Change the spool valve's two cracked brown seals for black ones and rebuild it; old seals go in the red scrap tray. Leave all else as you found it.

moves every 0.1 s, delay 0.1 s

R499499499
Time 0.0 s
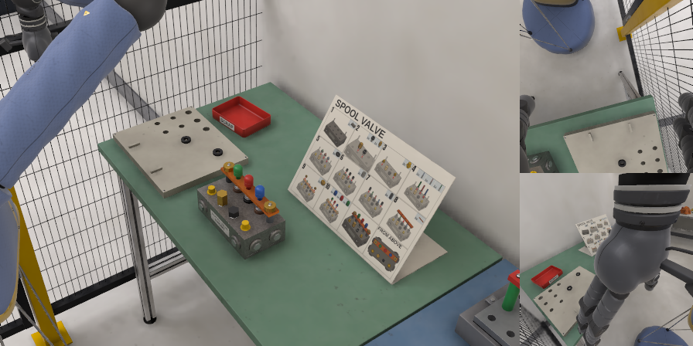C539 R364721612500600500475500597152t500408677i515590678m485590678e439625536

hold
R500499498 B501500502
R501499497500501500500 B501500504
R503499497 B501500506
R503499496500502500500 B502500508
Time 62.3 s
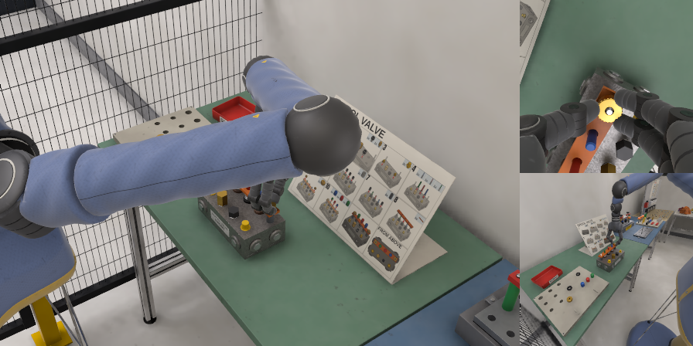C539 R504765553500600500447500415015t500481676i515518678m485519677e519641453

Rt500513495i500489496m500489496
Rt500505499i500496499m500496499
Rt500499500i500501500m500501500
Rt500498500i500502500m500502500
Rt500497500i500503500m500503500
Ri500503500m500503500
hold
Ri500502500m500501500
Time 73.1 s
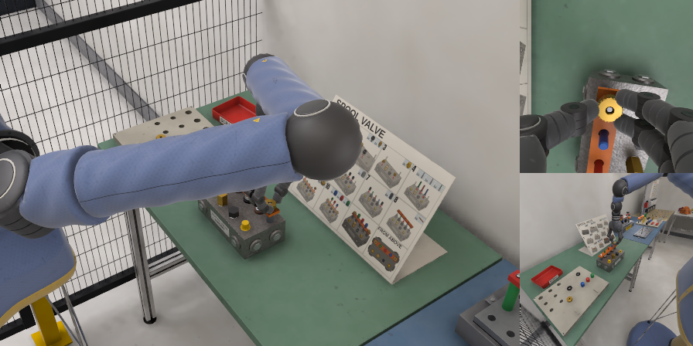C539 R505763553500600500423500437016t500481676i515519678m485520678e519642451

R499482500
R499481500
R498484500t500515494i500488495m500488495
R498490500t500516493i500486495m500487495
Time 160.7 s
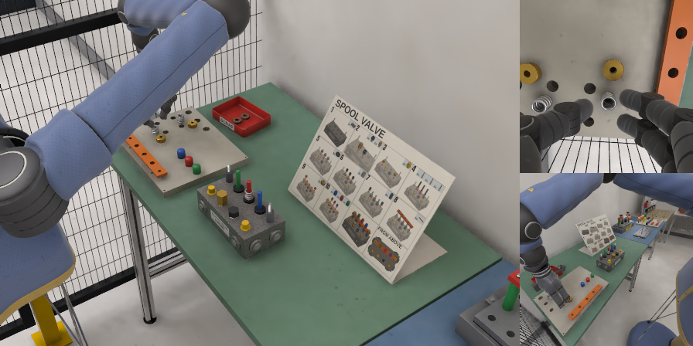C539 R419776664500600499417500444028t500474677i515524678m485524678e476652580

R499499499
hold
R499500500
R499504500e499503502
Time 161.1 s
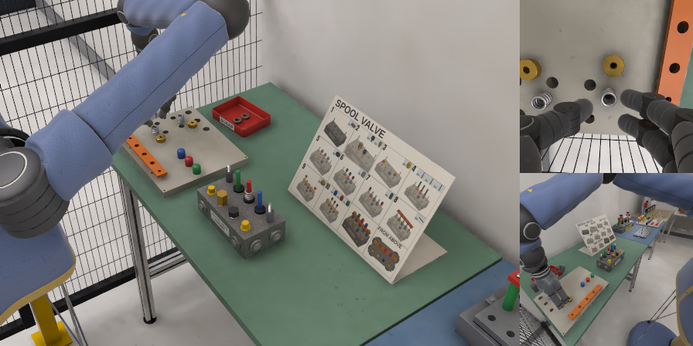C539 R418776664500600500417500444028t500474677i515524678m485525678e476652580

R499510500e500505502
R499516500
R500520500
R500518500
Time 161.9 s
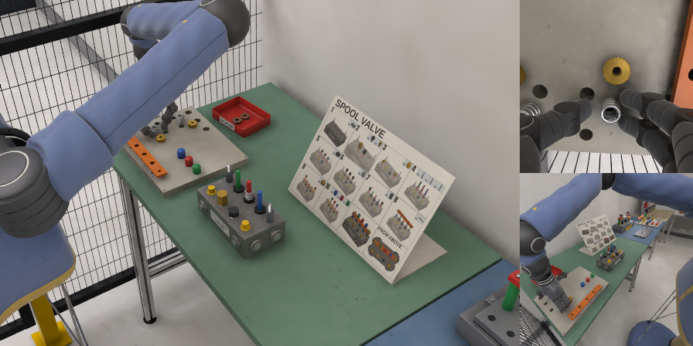C539 R419787664500600500417500444028t500474677i515524678m485525678e476658582

Rt500505500i500495500m500496500
Rt500506500m500495500
Ri500495500m500495500
R499499500t500506500i500494500m500495500
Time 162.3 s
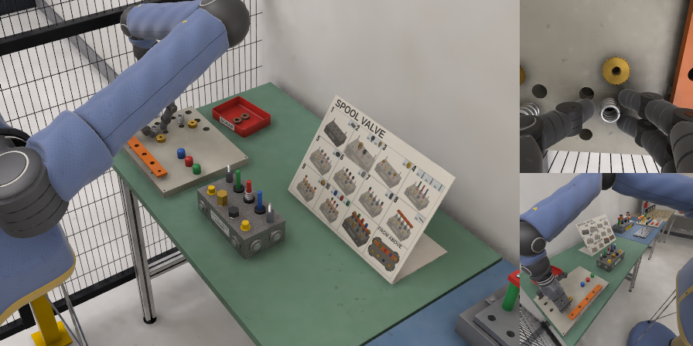C539 R419787664500600500417500444020t500478677i515521678m485521678e476658582

Rt500506500i500495500m500495500
Rt500506500i500494500m500495500
Rt500500499i500498500m500499500
Rt500504498i500497499m500497499
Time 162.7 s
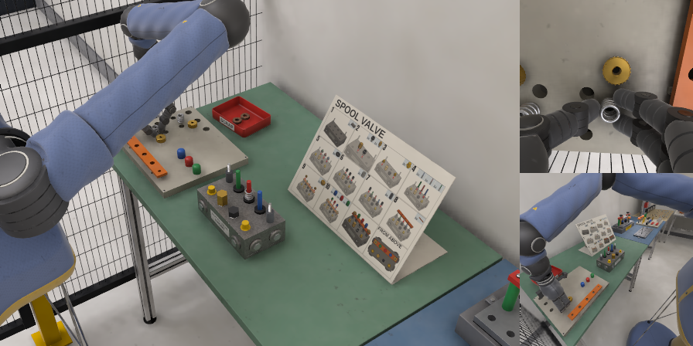C539 R419786664500600500417500444012t500483677i515516679m485518679e476658582

Rt500508496i500495497m500494497
Rt500511496i500493497m500492497
R499498500
R499495500
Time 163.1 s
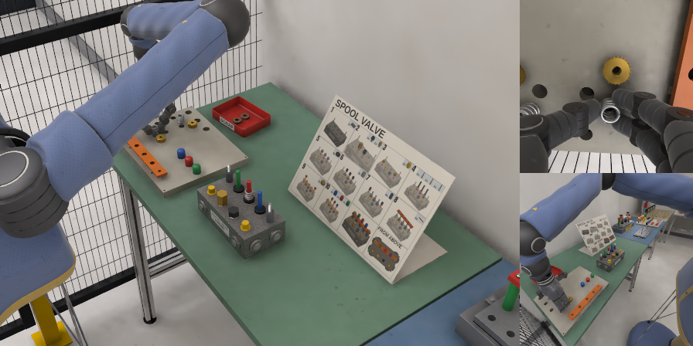C539 R419787664500600500417500444010t500484676i515515678m485517678e476658582

R499490500
R499482499
R499477499
R499479499
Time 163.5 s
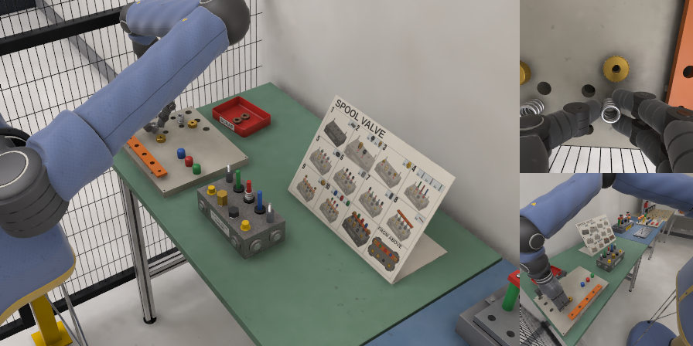C539 R419781664500600500417500444010t500484676i515515678m485517678e476654581

R499485500
R499492500
R499497500
hold
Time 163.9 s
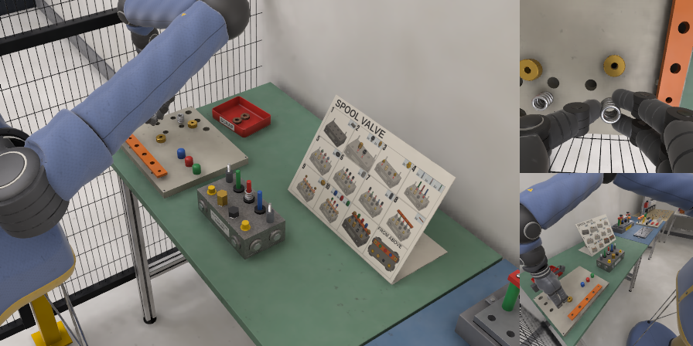C539 R419776664500600500417500444010t500484676i515515678m485517678e476652580

hold
R503497494
R508495488e510495489
R517492479e518491480
R523489470
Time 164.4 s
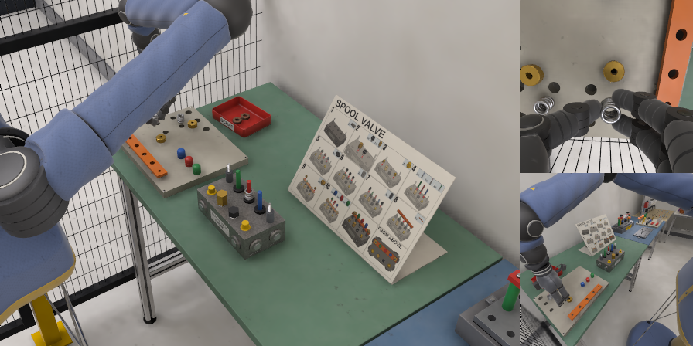C539 R422775661500600500417500444010t500484676i515515678m485517678e480649575

R528487464
R531486460
R532486460
R531486460e528489458
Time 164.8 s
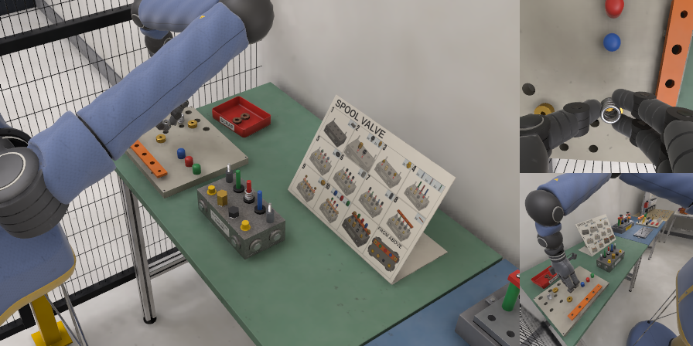C539 R434770645500600501417500444010t500484676i515515678m485517678e494645559

R531487460e525488458
R531486460e524489456
R531486460e523492455
R531486460e521492453
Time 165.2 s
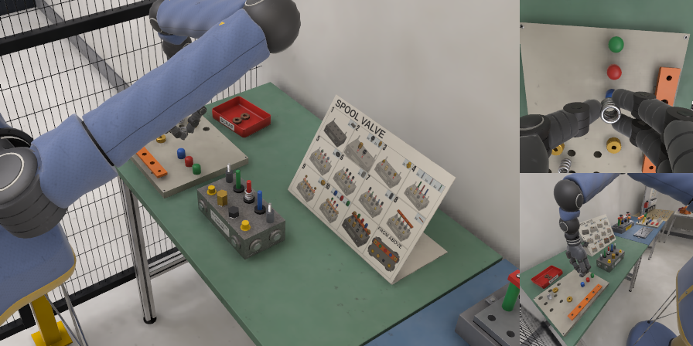C539 R448764627500600501417500444010t500484676i515515678m485517678e505640539

R531486460e519492452
R531487461e517494453
R531487461e516495451
R531488459e515497449
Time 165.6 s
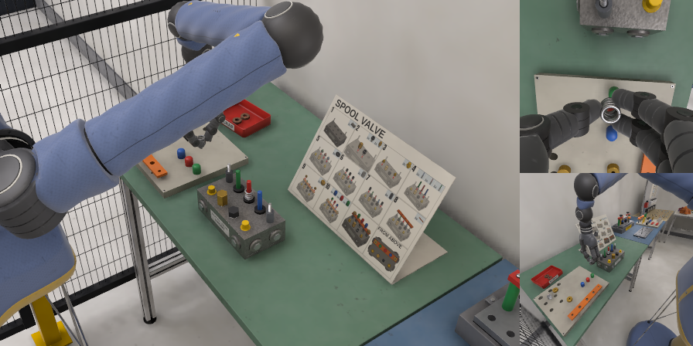C539 R463759610500600501417500444010t500484676i515515678m485517678e513636517

R532491459e514499448
R532495460e512502450
R529498463e510504454
R525499467m500492497
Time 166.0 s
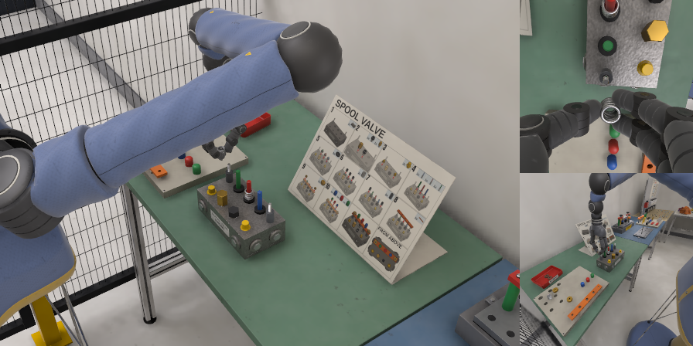C539 R477756592499600501417500444010t500484676i515515678m485517678e518636495

R519499475
R512499484
R504499493
hold
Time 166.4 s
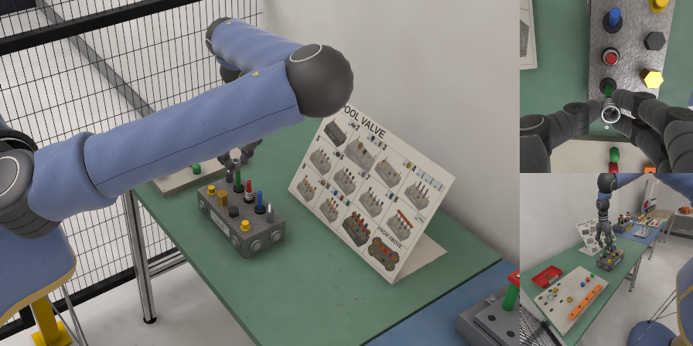C539 R485756582499600500417500444010t500484676i515515678m485517678e519638485

hold
R499498501500500499500
R499498500
R498499500
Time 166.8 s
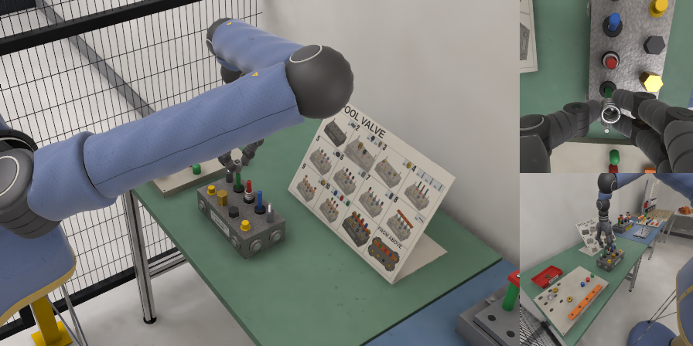C539 R485756582500600500417500444010t500484676i515515678m485517678e519637485

R499502500
R499506501
R499509501
R499511501
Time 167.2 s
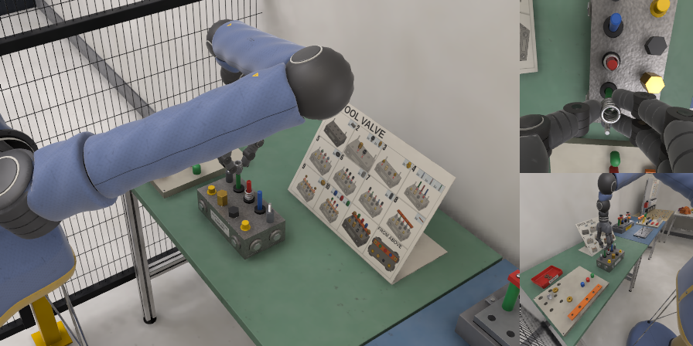C539 R485758582500600500417500444010t500484676i515515678m485517678e520639486

R499515500e503509503
R498520500e505513503
R498522500e505514504
R499520500
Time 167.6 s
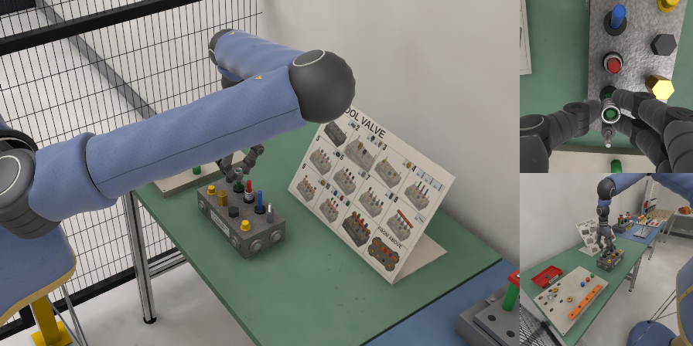C539 R485766582500600500417500444009t500484676i515515678m485517678e521643489

R499513500
R498509499
hold
R499500500
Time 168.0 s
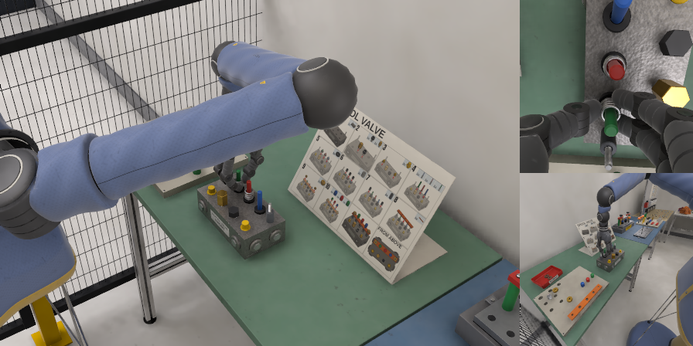C539 R485773582500600500417500444009t500484676i515515678m485517678e522646490

hold
hold
Rt500506498i500495498m500494498
Rt500502499i500498499m500498499
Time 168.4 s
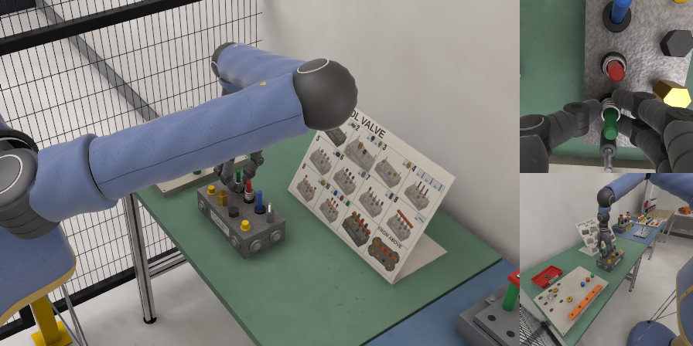C539 R485772582500600500417500444009t500484676i515515678m485517678e522646490

Rt500499500i500501500m500501500
Rt500498500i500502500m500502500
Rt500497500i500504500m500503500
Rt500496500i500504500m500504500
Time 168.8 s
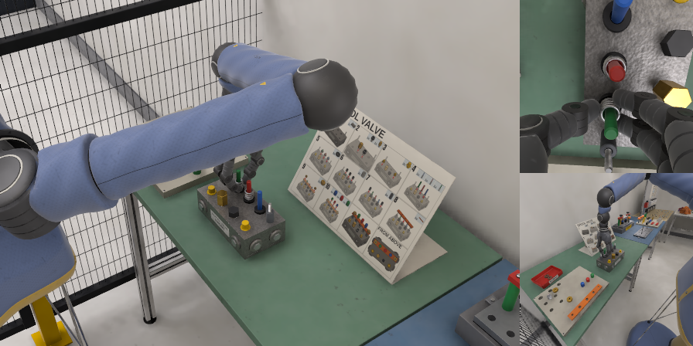C539 R485773582500600500417500444013t500482677i515517678m485519678e522646490

Ri500504500
Rm500502500
R498497500t500496500i500504500m500503500
R498492500t500496500i500504500
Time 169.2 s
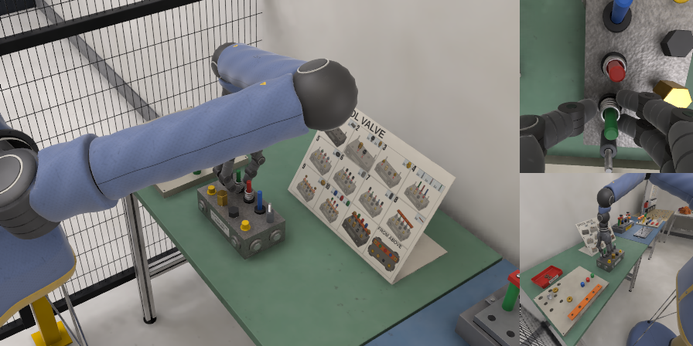C539 R485773582500600500417500444021t500478677i515521678m485522678e522646490

R499484500
R499473500
R497466502e494482492
R492469513e492481507
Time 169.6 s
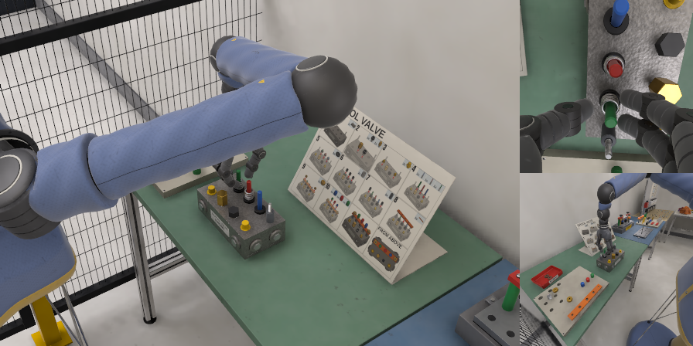C539 R485764582500600500417500444027t500474677i515524678m485524678e520641487

R486478525
R480490537
R477500544
R475504547e490502551
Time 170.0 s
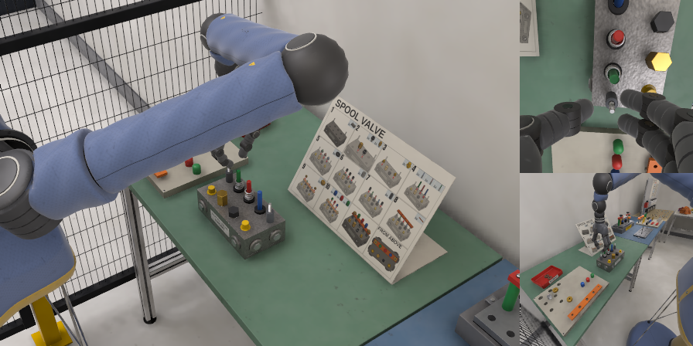C539 R479757594500600500417500444027t500474677i515524678m485524678e517637503

R475505547e488502550
R475505546e488505548
R476506546e487507546
R476508546e485509546
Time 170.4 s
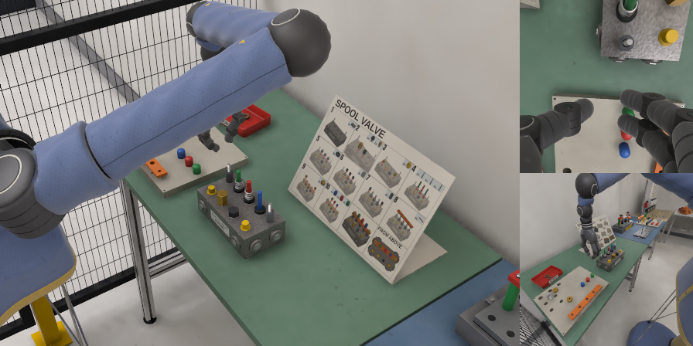C539 R469760615500600499417500444027t500474677i515524678m485524678e510638525

R476509546e484511545
R476510545e483511544
R476511545e482513543
R476511545e479513543
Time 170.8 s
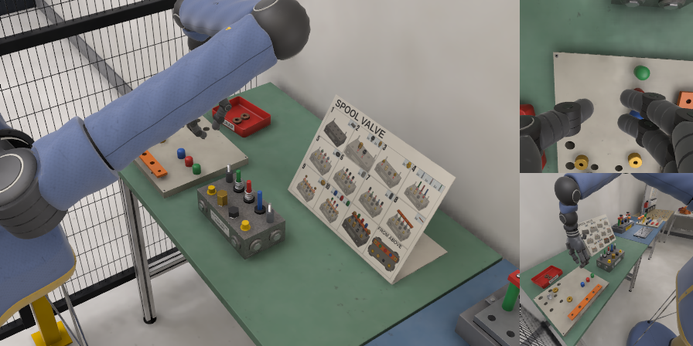C539 R459764635500600499417500444027t500474677i515524678m485524678e501642546

R476511545e477513542
R476511545e476514541
R476510545e474515540
R476510545e472515539
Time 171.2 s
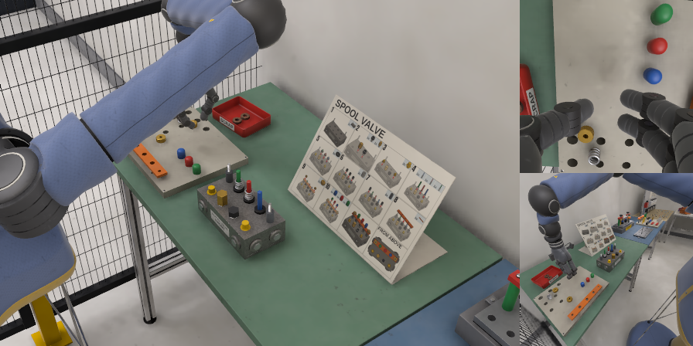C539 R449770655500600499417500444027t500474677i515524678m485524678e490647565

R477511545e470515538
R478510542e470514535
R481509536
R486506526501500500500
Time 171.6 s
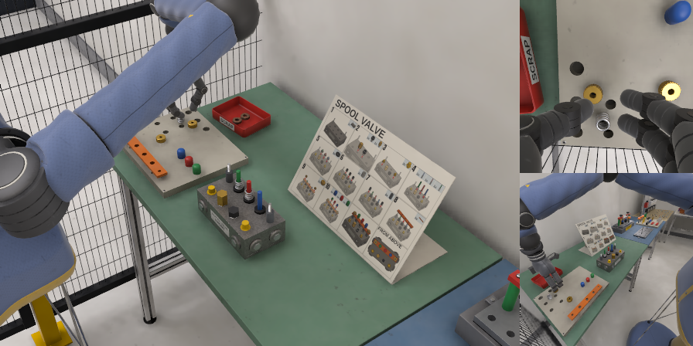C539 R440775674500600499417500444027t500474677i515524678m485524678e476652580

R491503517
R496501508
hold
hold
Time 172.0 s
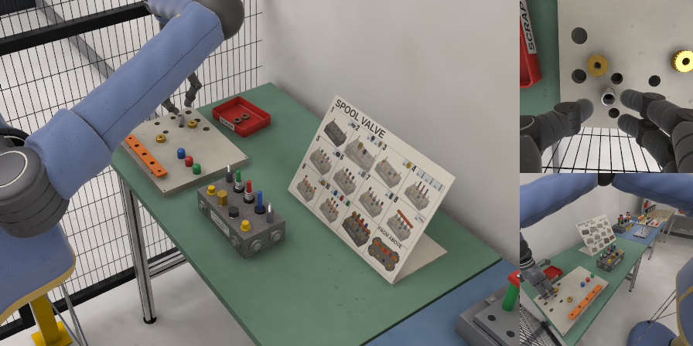C539 R437776680500600499417500444027t500474677i515524678m485524678e473654584

hold
R499504500
R499510500
R499517500
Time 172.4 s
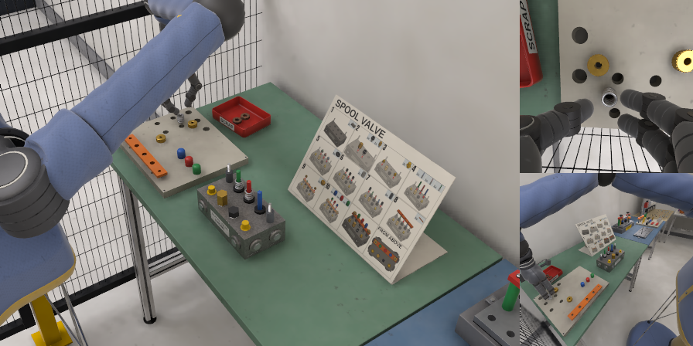C539 R437778680500600500417500444027t500474677i515524678m485524678e473656584

R499520500
R498517500
R498510500
R499505499
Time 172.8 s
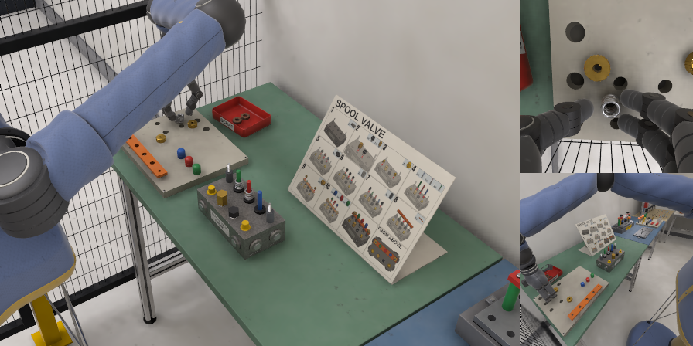C539 R437786680500600500417500444027t500474677i515524678m485524678e473661585

hold
R499499499
Rt500504500i500496500m500496500
Rt500505500i500495500m500495500
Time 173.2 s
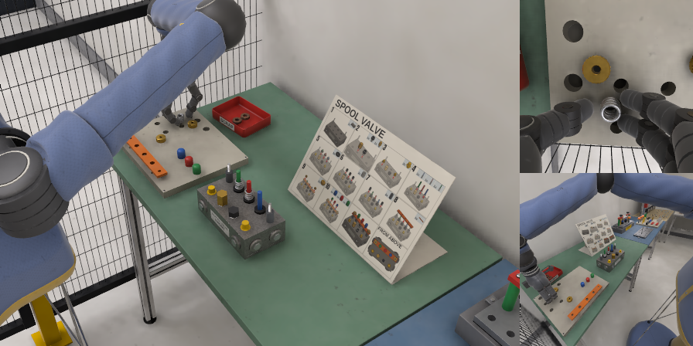C539 R437787680500600500417500444027t500474677i515524678m485524678e474661585

Rt500505500m500495500
Rt500505500i500495500m500495500
Rt500505500i500495500m500495500
Rt500505500i500495500m500495500
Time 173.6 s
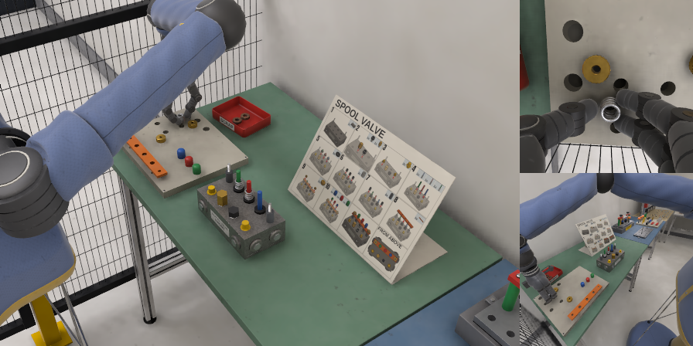C539 R437787680500600500417500444015t500481677i515519678m485518678e474661585

Rt500501500i500495500m500495500
Rt500503499i500498499m500498499
Rt500506497i500496498m500496498
Rt500511495i500495497m500494497
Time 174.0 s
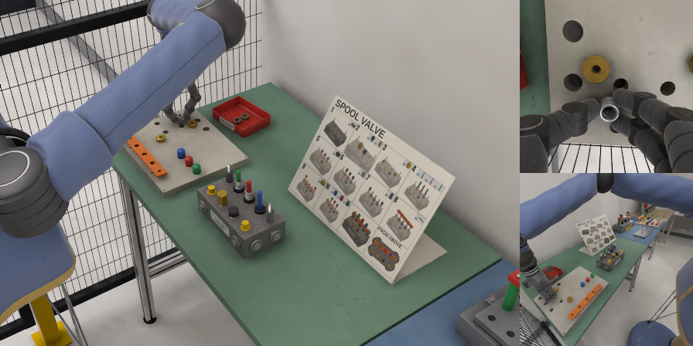C539 R437786680500600500417500444012t500482677i515516678m485516678e474661585

R499498500i500494498m500493497
R499494500
R499489499t500509497i500493498m500492497
R499483499
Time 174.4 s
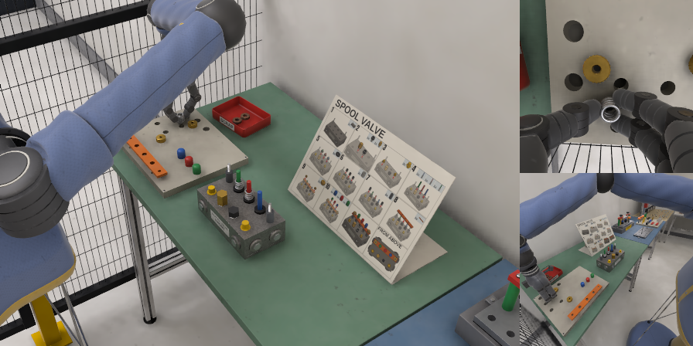C539 R437785680500600500417500444010t500484676i515516678m485516678e474660585

R499478500
R499479500e497487498
R499484500
R499491500
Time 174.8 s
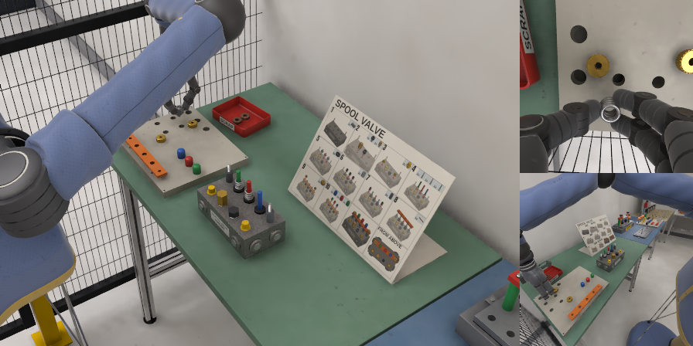C539 R437777680500600500417500444009t500484676i515516678m485516678e473654583

R499496500
hold
hold
R502497493
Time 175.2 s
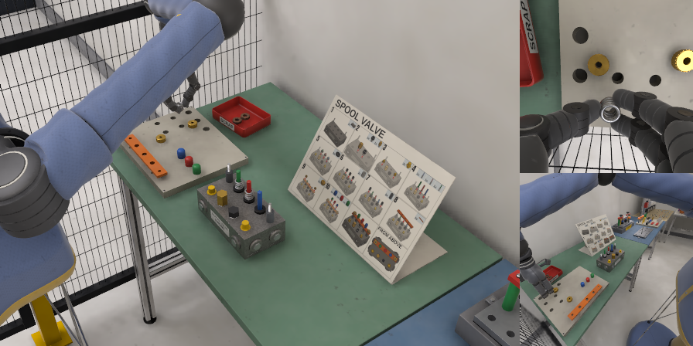C539 R437776680500600500417500444009t500484676i515516678m485516678e473654583

R506495485
R513492474
R519490463
R522488456
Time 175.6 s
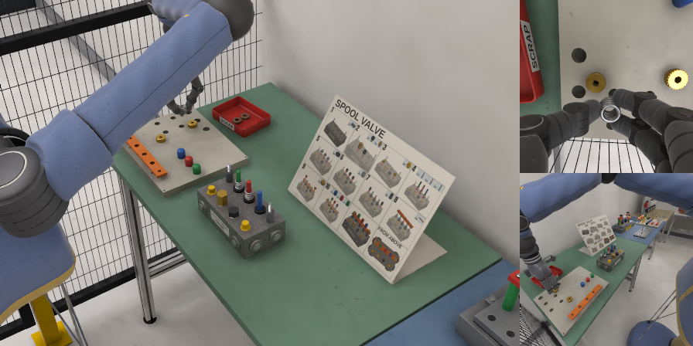C539 R442773670500600500417501444009t500484676i515516678m485516678e482651574

R523488453e533488460
R524487452e530487459
R524486453e529489458
R523487453e527491458
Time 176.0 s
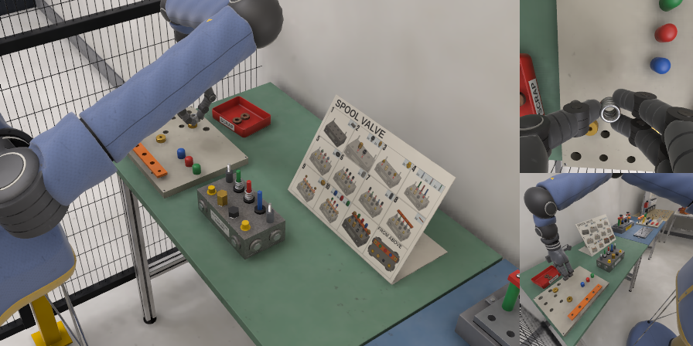C539 R453768649500600501417501444009t500484676i515516678m485516678e496645556

R523487453e525491457
R524487452e524491454
R524488452e522492453
R524487453499500500500e520492452
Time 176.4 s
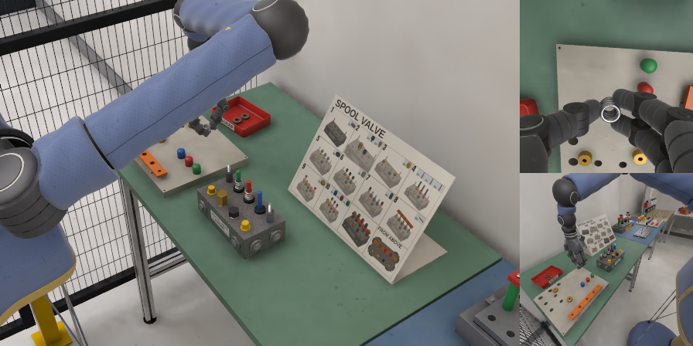C539 R464763628500600501417501444009t500484676i515516678m485516678e507640535

R524487453e519494451
R524487452e517494450
R524487452e515495448
R524487452e513496447
